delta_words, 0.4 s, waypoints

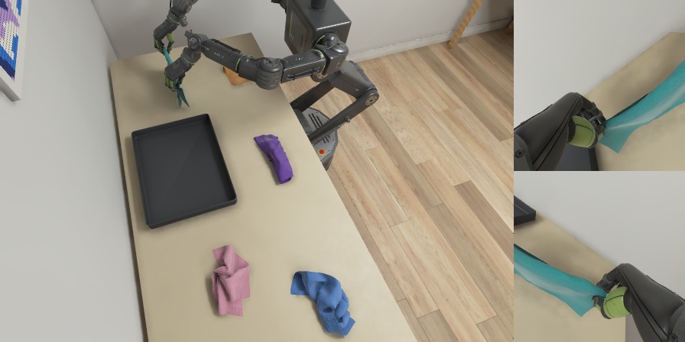R -406 925 1205, -4 100 -8, -94 -6 -32, 0, tips 17 43 122, 20 58 125, 4 57 124, -13 52 122, -27 55 109. L -330 924 987, -7 100 0, 94 7 33, 0, tips 17 -44 122, 21 -59 125, 5 -57 125, -12 -54 122, -28 -55 109. Base. Camera 1835, 0 85 52, 100 0 0

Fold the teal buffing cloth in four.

R right 18 down 15 away 7 tipaway 0t500512495i500489496m501497499r500501500l500500500 L right 18 down 15 away 6 tipaway 0t501489496i500511496m500504498r500499500l500499500 B499500500
